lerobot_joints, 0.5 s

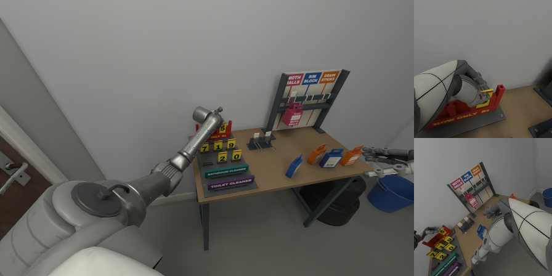R joints 34 37 -1 98 -110 69 -127, 662 -151 306, 2 86 -50, 99 -9 -10, 104, tips 9 -10 133, 25 112 135, 7 113 135, -11 113 131. L joints 35 27 2 74 16 -55 63, 831 444 119, 51 -41 -76, -67 -74 -5, 2, tips 17 -41 134, 25 -59 135, 6 -59 136, -11 -68 131. Torso joints 725. Base. Head 36 39. Camera 126 51 649, 63 46 -63, 59 -81 0
{"right_j1.pos": 34.2, "right_j2.pos": 37.5, "right_j3.pos": -1.4, "right_j4.pos": 98.2, "right_j5.pos": -109.6, "right_j6.pos": 69.4, "right_j7.pos": -126.9, "right_grip.pos": 100, "right_thumb_x.pos": 8.8, "right_thumb_y.pos": -9.9, "right_thumb_z.pos": 133.1, "right_index_x.pos": 24.9, "right_index_y.pos": 112.2, "right_index_z.pos": 134.9, "right_middle_x.pos": 6.5, "right_middle_y.pos": 112.7, "right_middle_z.pos": 135.4, "right_ring_x.pos": -11.4, "right_ring_y.pos": 113.1, "right_ring_z.pos": 131.4, "left_j1.pos": 34.5, "left_j2.pos": 26.6, "left_j3.pos": 1.9, "left_j4.pos": 73.6, "left_j5.pos": 15.8, "left_j6.pos": -54.7, "left_j7.pos": 63.3, "left_grip.pos": 2, "left_thumb_x.pos": 17.0, "left_thumb_y.pos": -41.2, "left_thumb_z.pos": 134.1, "left_index_x.pos": 25.0, "left_index_y.pos": -59.4, "left_index_z.pos": 135.3, "left_middle_x.pos": 6.3, "left_middle_y.pos": -59.4, "left_middle_z.pos": 136.1, "left_ring_x.pos": -11.4, "left_ring_y.pos": -68.5, "left_ring_z.pos": 131.4, "t1.pos": 724.6, "forward.pos": 0.0, "left.pos": 0.0, "turn_left.pos": 0.0, "pan.pos": 35.8, "tilt.pos": 38.6}

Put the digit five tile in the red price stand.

{"right_j1.pos": 34.2, "right_j2.pos": 37.5, "right_j3.pos": -1.4, "right_j4.pos": 98.3, "right_j5.pos": -109.6, "right_j6.pos": 69.4, "right_j7.pos": -126.9, "right_grip.pos": 100, "right_thumb_x.pos": 8.8, "right_thumb_y.pos": -9.9, "right_thumb_z.pos": 133.1, "right_index_x.pos": 24.9, "right_index_y.pos": 112.2, "right_index_z.pos": 134.9, "right_middle_x.pos": 6.5, "right_middle_y.pos": 112.7, "right_middle_z.pos": 135.4, "right_ring_x.pos": -11.4, "right_ring_y.pos": 113.1, "right_ring_z.pos": 131.4, "left_j1.pos": 34.6, "left_j2.pos": 27.8, "left_j3.pos": 2.2, "left_j4.pos": 79.6, "left_j5.pos": 16.6, "left_j6.pos": -60.2, "left_j7.pos": 65.2, "left_grip.pos": 14, "left_thumb_x.pos": 15.8, "left_thumb_y.pos": -33.0, "left_thumb_z.pos": 134.2, "left_index_x.pos": 24.9, "left_index_y.pos": -66.6, "left_index_z.pos": 135.4, "left_middle_x.pos": 6.2, "left_middle_y.pos": -68.4, "left_middle_z.pos": 136.2, "left_ring_x.pos": -11.4, "left_ring_y.pos": -75.1, "left_ring_z.pos": 131.4, "t1.pos": 725.1, "forward.pos": 0.0, "left.pos": 0.1, "turn_left.pos": 0.0, "pan.pos": 35.8, "tilt.pos": 38.6}
